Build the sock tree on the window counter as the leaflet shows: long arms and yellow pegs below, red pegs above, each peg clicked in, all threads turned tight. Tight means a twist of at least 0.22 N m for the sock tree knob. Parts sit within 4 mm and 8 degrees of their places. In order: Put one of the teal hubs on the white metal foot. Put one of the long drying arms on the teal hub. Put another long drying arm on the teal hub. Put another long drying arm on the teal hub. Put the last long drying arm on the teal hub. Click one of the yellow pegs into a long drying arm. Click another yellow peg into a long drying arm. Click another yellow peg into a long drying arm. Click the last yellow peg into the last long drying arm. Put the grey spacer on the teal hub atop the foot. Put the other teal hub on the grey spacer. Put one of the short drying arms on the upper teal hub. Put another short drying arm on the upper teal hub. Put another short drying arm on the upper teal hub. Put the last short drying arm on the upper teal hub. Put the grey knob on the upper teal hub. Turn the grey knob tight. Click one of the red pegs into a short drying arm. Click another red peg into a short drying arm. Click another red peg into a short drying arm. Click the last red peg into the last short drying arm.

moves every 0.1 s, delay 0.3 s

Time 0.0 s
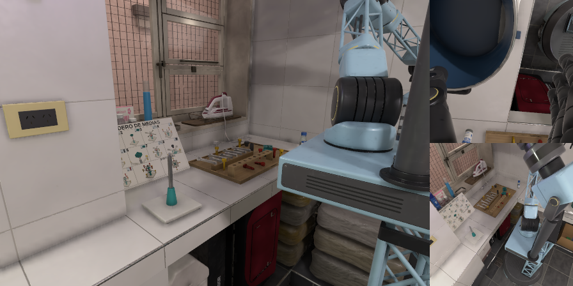C516 R731566532500600500437500422152t500408676i530590678m500590678r470590678e635440498

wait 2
R500499500
Re498503498
Re497506497
Re497507496
Re497507496
Re496509495
R500499500e496511495
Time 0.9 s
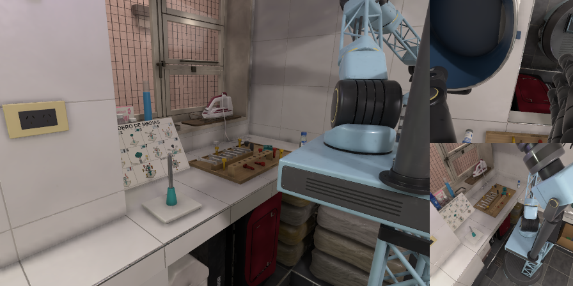C516 R731566532500600500437500422152t500408676i530590678m500590678r470590678e635442498

Re496512494
Re496513494
Re496514494
Re496514494
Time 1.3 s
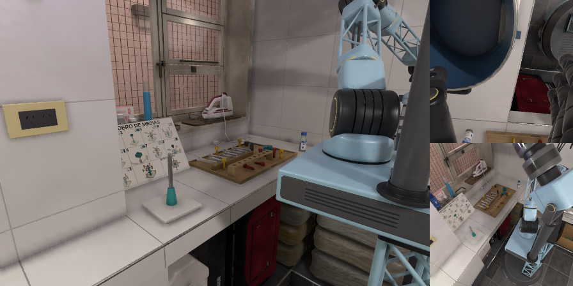C516 R731566532500600500437500422152t500408676i530590678m500590678r470590678e633445496

Re496514494
Re496514494
Re497515494
Re497515494
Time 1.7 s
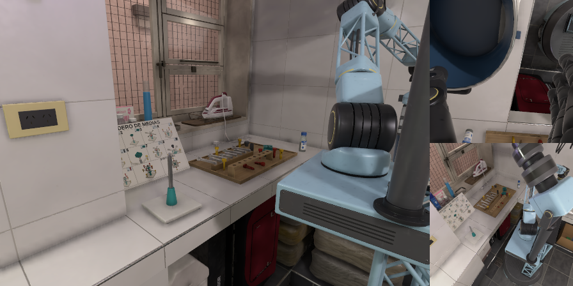C516 R731566532500600500437500422152t500408676i530590678m500590678r470590678e632451493

Re497515494
Re497515495
Re498515495
R500501500e498512496
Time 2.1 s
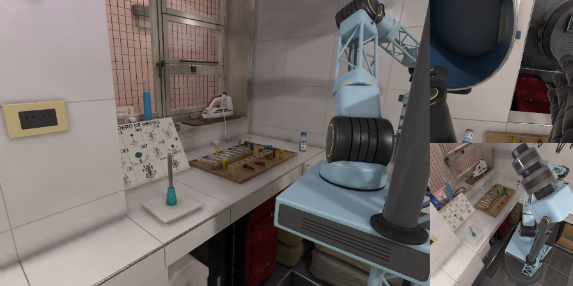C516 R731565532500600500437500422152t500408676i530590678m500590678r470590678e630457490

Re499510497
Re499508497
hold
Re500504499
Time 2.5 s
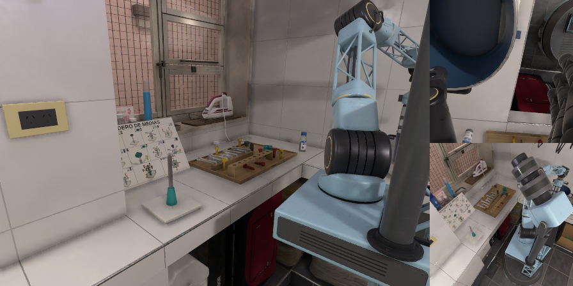C516 R731566532500600500437500422152t500408676i530590678m500590678r470590678e629463488

hold
hold
hold
R499501500
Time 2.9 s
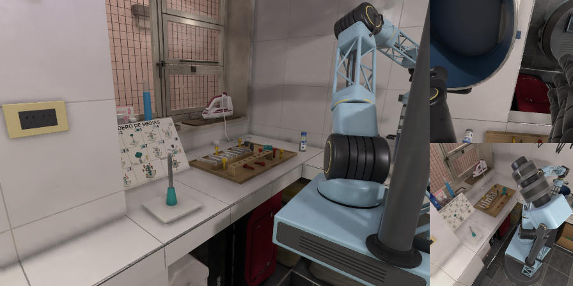C516 R731565532500600500437500422152t500408676i530590678m500590678r470590678e629466487

hold
R499500500 B500500499
B500500498
R499500501 B500500497
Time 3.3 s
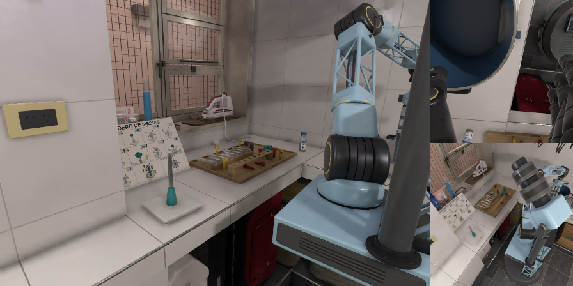C516 R731566532500600500437500422152t500408676i530590678m500590678r470590678e629466487

R498500502 B500500496
R497500502500499500500 B500500495
R497500502 B500500495
R496500503500499500500 B500500495
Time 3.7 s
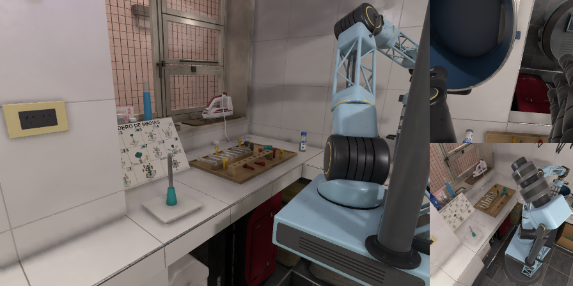C516 R732566532500600500437500423152t500408676i530590678m500590678r470590678e629466487

R495500505500499500500 B500500494
R495500505500499500500 B500500493
R495500504500499500500 B500500492
R494500505500499500500 B500500492
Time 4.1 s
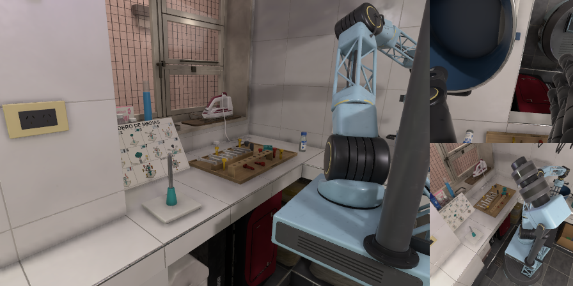C516 R732566531500600500436500423152t500408676i530590678m500590678r470590678e629466487

R493500506500498500500 B500500492
R492500507 B500500491
R492500507500498500500 B500500490
R492499507 B500500489
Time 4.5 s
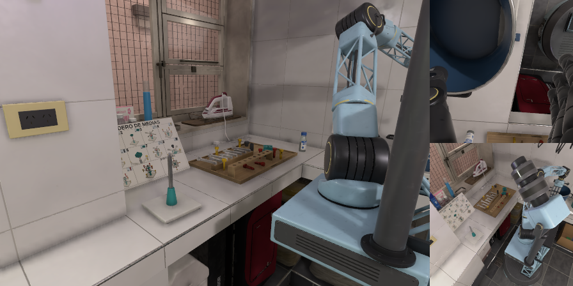C516 R733566531500600500436500423152t500408676i530590678m500590678r470590678e630466487

R491499508500498500500 B500500489
R491500509500498500500 B500500488
R490500509500498500500 B500500487
R489500509500498500500 B500500487
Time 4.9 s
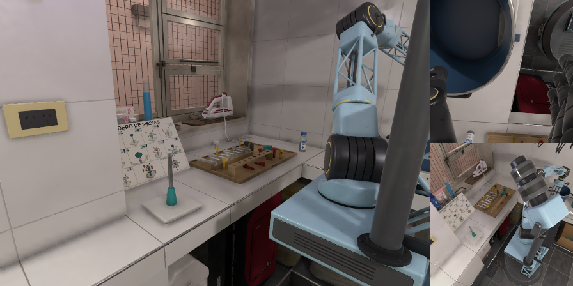C516 R733566530500600500436500424152t500408676i530590678m500590678r470590678e630465487

R488499511500497500500 B500500487
R488499512500497500500 B500500486
R488500511500497500500 B500500485
R487500511500497500500 B500500484
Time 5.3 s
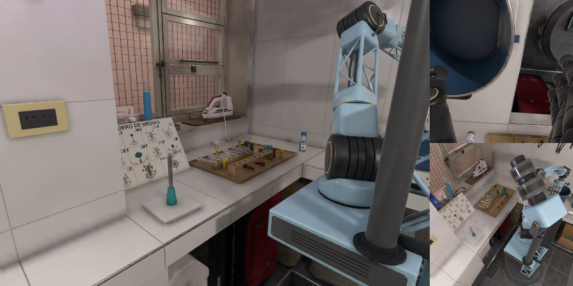C516 R733566530500600500435500424152t500408676i530590678m500590678r470590678e631465486

R486500512500497500500 B500500484
R486500513500497500500 B500500483
R485500514500497500500 B500500483
R485500514501497500500 B500500483
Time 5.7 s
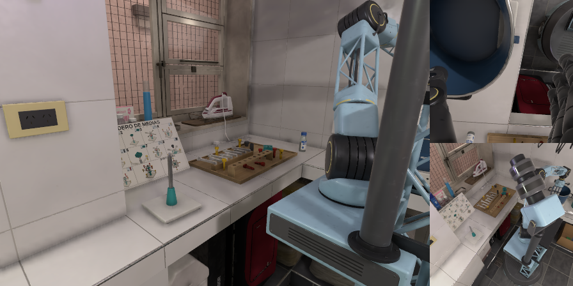C516 R734566529500600500435500424152t500408676i530590678m500590678r470590678e631464486

R484500514501496501500 B500500482
R484500514500496501500 B500500481
R484500515500497500500 B500500481
R483500516500497500500 B500500481
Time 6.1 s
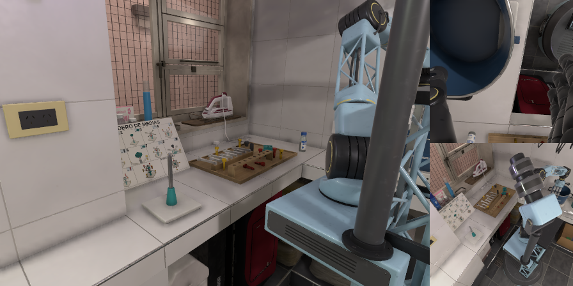C516 R734566529500600501435501424152t500408676i530590678m500590678r470590678e632463486

R482499516500496500500 B500500480
R483500516500496500500 B500500479
R482500517500496500500 B500500479
R482500517500496500500 B500500479
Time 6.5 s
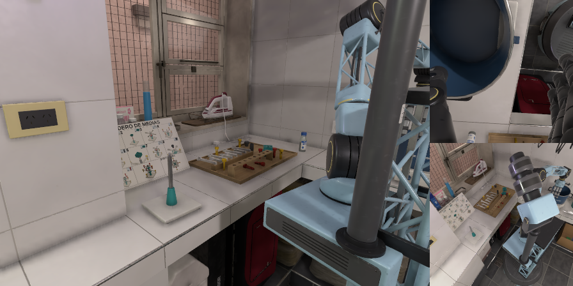C516 R734566529500600500435500424152t500408676i530590678m500590678r470590678e632463485

R481499518500495500500 B500500479
R481500517500495500500 B500500478
R480500518500496500500 B500500477
R480500519500496500500 B500500477
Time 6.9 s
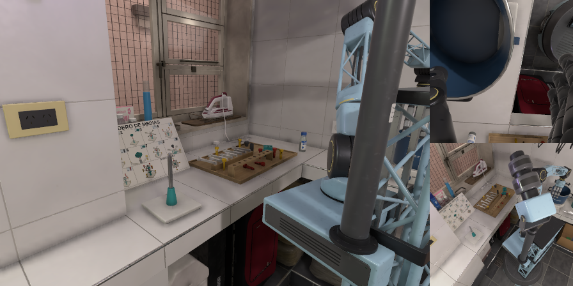C516 R735566529500600500435500424152t500408676i530590678m500590678r470590678e633462485

R479500519500496501500e491497499 B500500477
R479500519500495501500 B500500477
R480500519500495500500 B500500476
R478500521500495500500 B500500476
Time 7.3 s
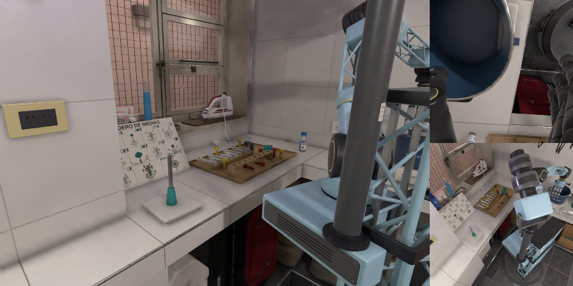C516 R735566528500600500435500424152t500408676i530590678m500590678r470590678e634461484

R478500520500495500500 B500500476
R478499520500495500500 B500500476
R478499520500496500500 B500500475
R478500521500496500500 B500500475
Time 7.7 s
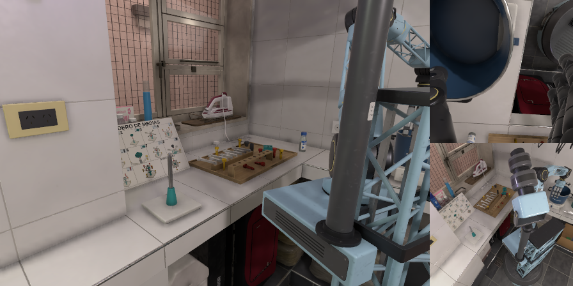C516 R735566528500600500435500424152t500408676i530590678m500590678r470590678e635460483

R478500521500495500500 B500500475
R478500520500495501500 B500500475
R477500521500495501500 B500500475
R477500521500495500500 B500500475
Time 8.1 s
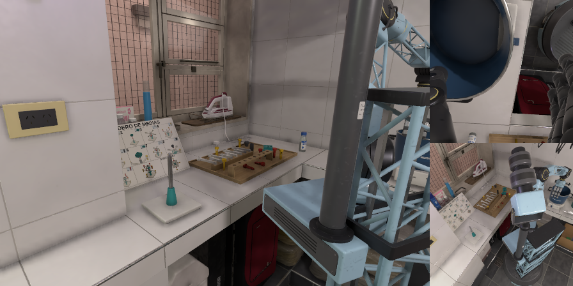C516 R735566528500600500434500425152t500408676i530590678m500590678r470590678e636459482

R476500522500494500500 B500500474
R477500521501495500500 B500500474
R478500521501495500500 B500500474
R477499522500495500500 B500500474
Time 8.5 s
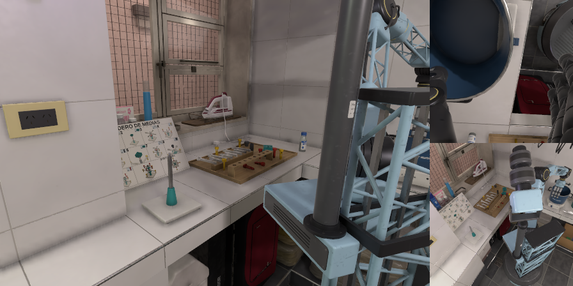C516 R735566528500600500434500425152t500408676i530590678m500590678r470590678e637458481

R476499522500495500500 B500500474
R476500523500494500500 B500500474
R476500522500494501500 B500500474
R476500522500495501500 B500500474
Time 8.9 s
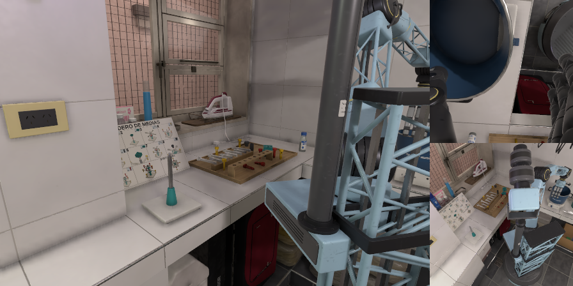C516 R735566528500600500434500425152t500408676i530590678m500590678r470590678e637457480

R476500522500495500500e491497499 B500500474
R476500522500495500500 B500500474
R476500521500495500500 B500500474
R476500522500495500500 B500500474
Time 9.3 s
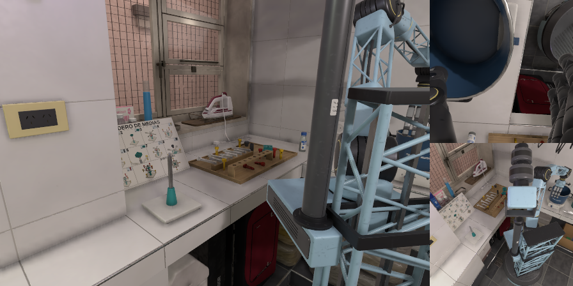C516 R735566528500600500435500424152t500408676i530590678m500590678r470590678e638456479

R477500522500495500500 B500500475
R477500522500495500500 B500500475
R476500522500494500500 B500500474
R477499521501494501500 B500500474
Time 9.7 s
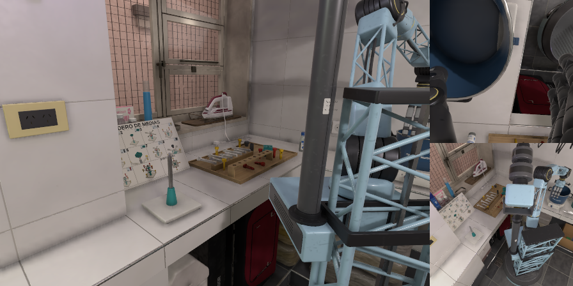C516 R735566529500600500434500424152t500408676i530590678m500590678r470590678e640455477

R477499521501495501500 B500500475
R477500521500495500500 B500500476
R476500522500495500500 B500500476
R477500521500495500500 B500500475
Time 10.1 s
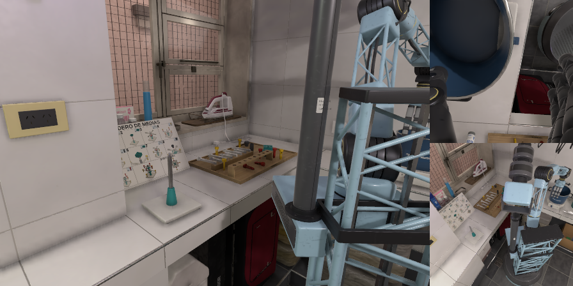C516 R735566529500600500435500424152t500408676i530590678m500590678r470590678e641455475

R479500520500495500500 B500500475
R478500520500495500500 B500500476
R477500521500495500500 B500500477
R477500521500495500500 B500500477
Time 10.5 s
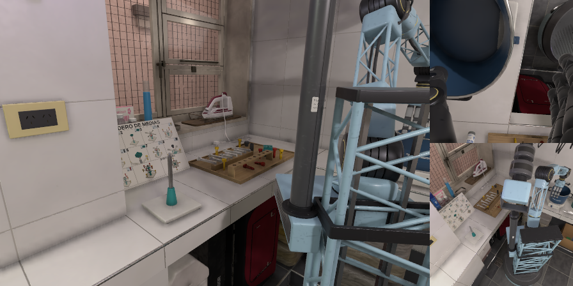C516 R735566529500600500435500424152t500408676i530590678m500590678r470590678e641454474

R478500520500495501500 B500500477
R479500519500496501500 B500500477
R480500519500496500500 B500500477
R479500519500495500500 B500500478
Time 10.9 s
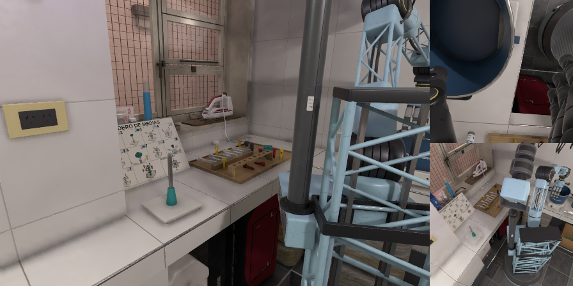C516 R734566530500600500435500424152t500408676i530590678m500590678r470590678e642453473

R479500519500495500500 B500500479
R480499519500496500500 B500500479
R480499518500496500500 B500500479
R481500518501496500500 B500500479
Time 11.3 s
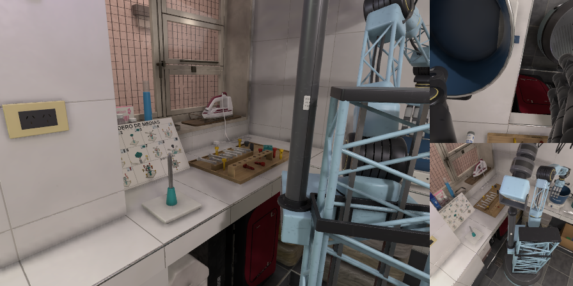C516 R734566530500600500436500424152t500408676i530590678m500590678r470590678e643453472

R481500518501495500500 B500500480
R481500517500495501500 B500500480
R481500517500496501500 B500500481
R482500516500497500500 B500500482
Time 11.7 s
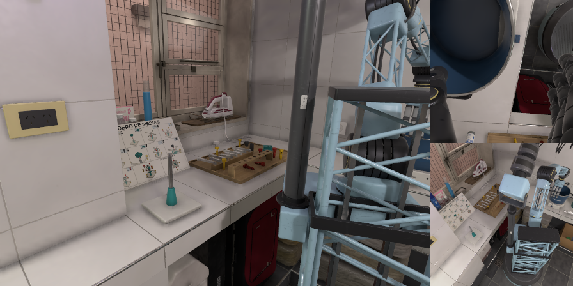C516 R734566530500600500435500424152t500408676i530590678m500590678r470590678e644452471

R482500516500496500500 B500500482
R483500516500496500500 B500500482
R484500515500496500500e496499499 B500500483
R484500514500496500500 B500500484
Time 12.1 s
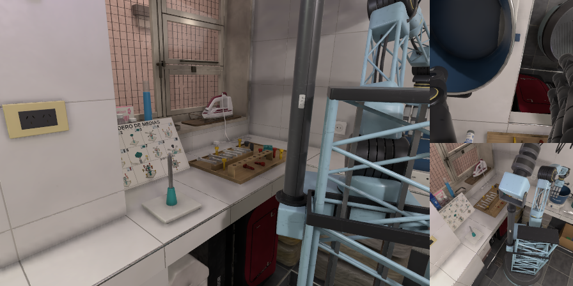C516 R733566531500600500436500423152t500408676i530590678m500590678r470590678e644452470

R484500514500497500500 B500500484
R484500514500497500500 B500500484
R485500513500497500500 B500500485
R486500513500497500500 B500500486
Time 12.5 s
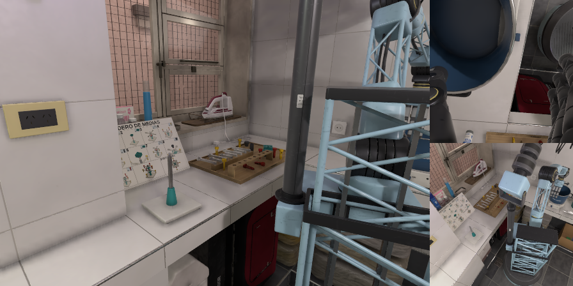C516 R732566531500600500437500423152t500408676i530590678m500590678r470590678e646452469

R486500513500497500500 B500500486
R487500512500497500500 B500500486
R487499511500497501500 B500500487
R488499511500497501500 B500500488
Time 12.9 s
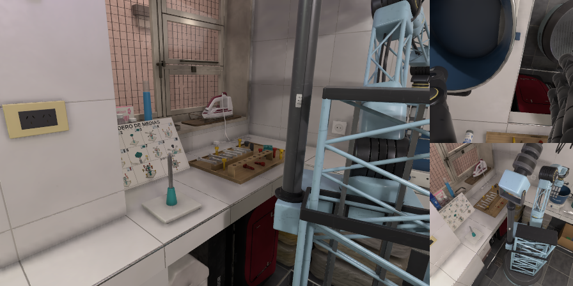C516 R732566532500600500436500423152t500408676i530590678m500590678r470590678e646451468

R488500511500497500500 B500500489
R488500510 B500500490
R489500509501498500500 B500500490
R490500509501497500500 B500500490
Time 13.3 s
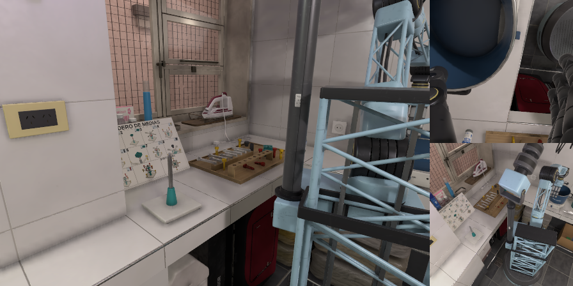C516 R731566532499600500437499422152t500408676i530590678m500590678r470590678e647451468

R491500508 B500500491
R491500508500498500500 B500500492
R492500508 B500500493
R493500507500498500500 B500500493
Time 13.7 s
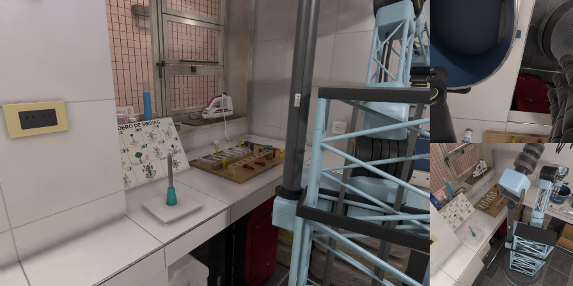C516 R731566533500600501437500422152t500408676i530590678m500590678r470590678e647451467

R493500506 B500500494
R494500505500499500500 B500500495
R494500505500499500500 B500500495
R494500505 B500500495
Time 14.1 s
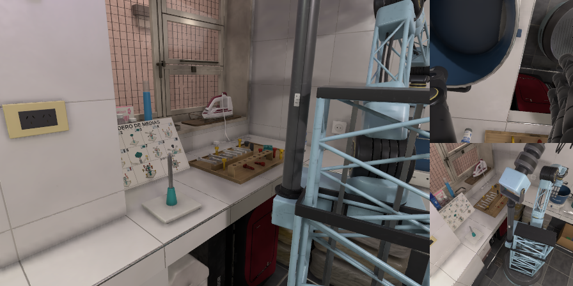C516 R730566533500600500438500422152t500408676i530590678m500590678r470590678e647451467

R495499504500499500500 B500500496
R496499503
R497500503500499500500 B500500498
R497500503
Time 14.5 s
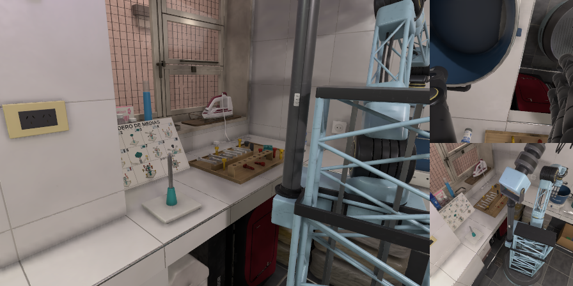C516 R729566534500600500438500422152t500408676i530590678m500590678r470590678e647451466

R499500501
R507500492500501500500
R509500489500502500500 B501500500
R504500492 B503500500
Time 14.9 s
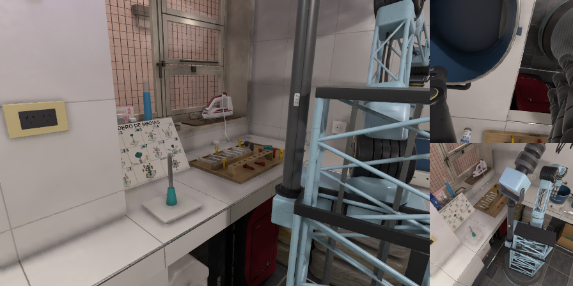C516 R729566534500600500438500421152t500408676i530590678m500590678r470590678e647451466

R498500497 B504500500
R496500497 B505500500
R497500494 B507500500
R497500493 B508500500
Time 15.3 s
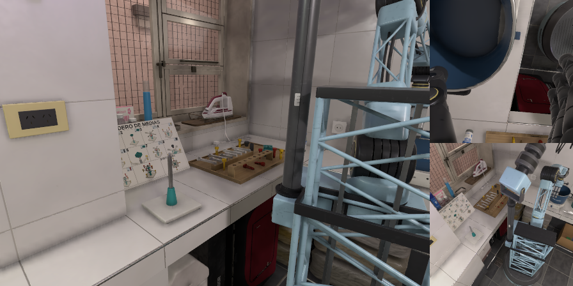C516 R731566532500600500437500423152t500408676i530590678m500590678r470590678e647451466

R495500493 B509500500
R494499491 B510500500
R494499490 B511500500
R494501490 B511500500
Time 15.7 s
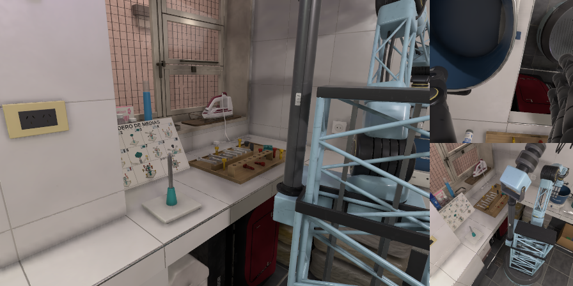C516 R731566532500600500437500423152t500408676i530590678m500590678r470590678e648449466

R494500489 B512500500
R493499488 B514500500
R492500488 B515500500
R492501488 B515500500
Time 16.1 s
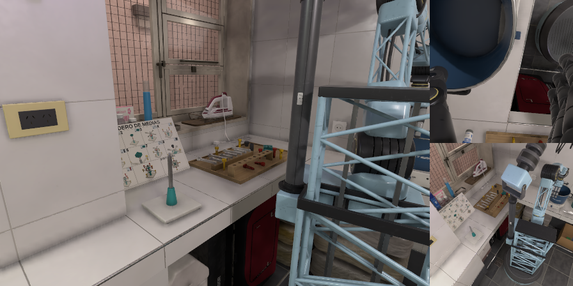C516 R731566532500600500437500423152t500408676i530590678m500590678r470590678e648448467

R491499487 B515500500
R491499486 B516500500
R491500486 B517500500
R491500486 B517500500
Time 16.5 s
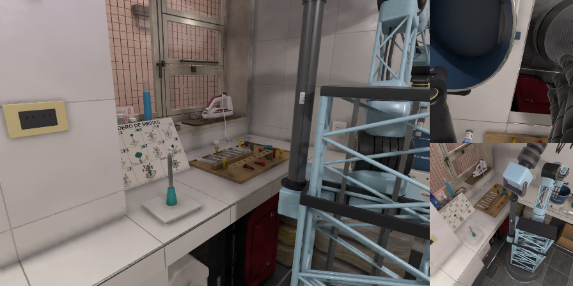C516 R731566532500600500437501423152t500408676i530590678m500590678r470590678e649445467

R491500486 B517500500
R491500485 B517500500
R491500485 B517500500
R491500485 B517500500
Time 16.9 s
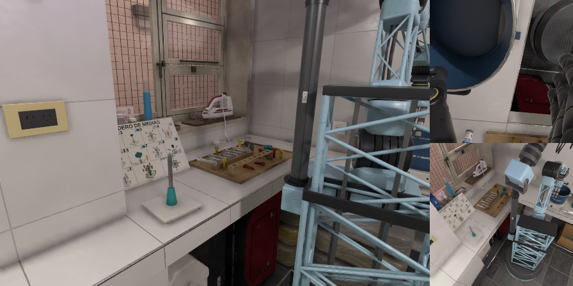C516 R731566532500600500437501423152t500408676i530590678m500590678r470590678e650443467

R491499485 B517500500
R491500486 B517500500
R491500486 B517500500
R491500487 B516500500
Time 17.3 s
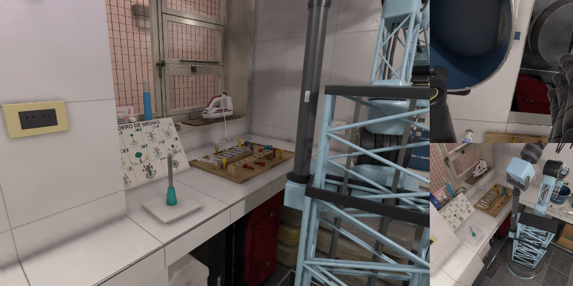C516 R731566531500600500437501423152t500408676i530590678m500590678r470590678e652441468

R491500487 B515500500
R492500488 B515500500
R502501502 B500500500
hold
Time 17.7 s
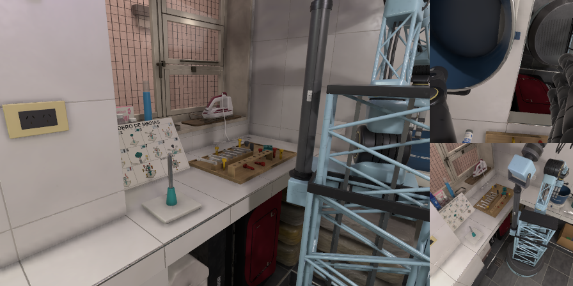C516 R731566531500600500437501423152t500408676i530590678m500590678r470590678e653439467

hold
hold
hold
hold
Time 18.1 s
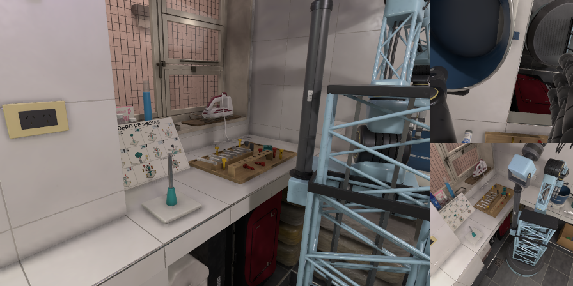C516 R731566531500600500437500423152t500408676i530590678m500590678r470590678e653439467

R501501501
hold
hold
hold
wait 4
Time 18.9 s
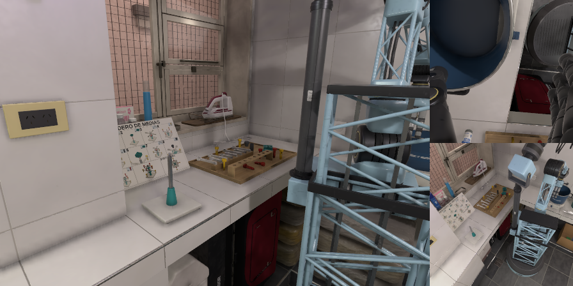C516 R731566531500600500437500423152t500408676i530590678m500590678r470590678e653439467

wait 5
R503501504 B497500500
R505500507 B494500500
R505500506 B501500500
hold
hold
B499500501
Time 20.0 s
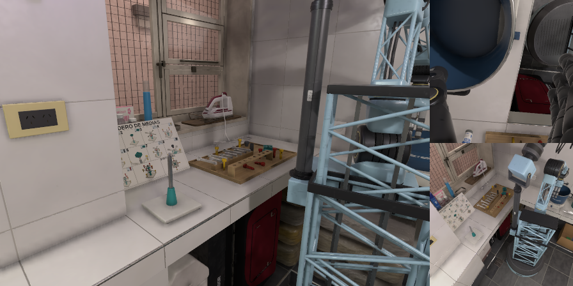C516 R731566532500600500437500423152t500408676i530590678m500590678r470590678e653439468

B500500507
B500500516
B500500526
R499500501 B500500534
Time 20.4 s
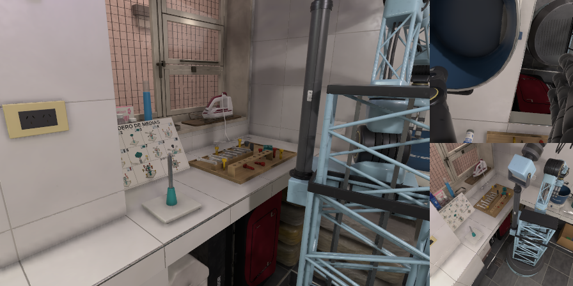C516 R732566533500600500437500422152t500408676i530590678m500590678r470590678e654440469

B500500543
R499500501 B500500551
B500500558
B500500564
